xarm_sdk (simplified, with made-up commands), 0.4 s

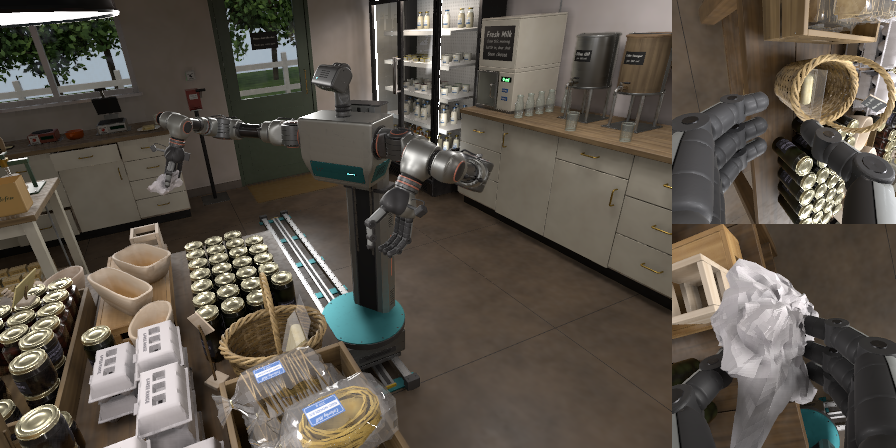R 533 -553 292, 37 -16 -91, -67 -73 -14, 53, tips 0 -48 145, 23 23 147, 0 22 147, -23 24 147. L 673 510 330, 53 -21 -82, 66 -51 55, 28, tips 0 24 145, 23 -22 146, 0 -22 146, -23 -22 147. Base. Camera 1441 957 830, -72 -54 -44, -57 82 -8
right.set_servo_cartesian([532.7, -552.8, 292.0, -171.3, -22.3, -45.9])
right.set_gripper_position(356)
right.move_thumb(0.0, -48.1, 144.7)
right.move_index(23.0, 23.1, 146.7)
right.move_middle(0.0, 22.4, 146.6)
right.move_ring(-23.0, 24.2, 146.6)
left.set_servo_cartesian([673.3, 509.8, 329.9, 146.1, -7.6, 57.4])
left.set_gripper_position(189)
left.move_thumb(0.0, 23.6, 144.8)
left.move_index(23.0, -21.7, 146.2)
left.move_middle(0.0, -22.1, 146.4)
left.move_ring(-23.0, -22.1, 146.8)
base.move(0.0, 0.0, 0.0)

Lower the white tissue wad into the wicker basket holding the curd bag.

right.set_servo_cartesian([532.8, -639.7, 319.6, -171.1, -9.3, -54.5])
right.set_gripper_position(257)
right.move_thumb(0.0, -37.6, 144.5)
right.move_index(23.0, 16.2, 144.8)
right.move_middle(0.0, 17.8, 145.4)
right.move_ring(-23.0, 18.4, 144.8)
left.set_servo_cartesian([673.4, 509.7, 330.1, 146.1, -7.6, 57.4])
left.set_gripper_position(194)
left.move_thumb(0.0, 23.9, 144.5)
left.move_index(23.0, -21.8, 146.2)
left.move_middle(0.0, -22.6, 146.3)
left.move_ring(-23.0, -22.2, 146.7)
base.move(0.1, 0.1, 0.0)
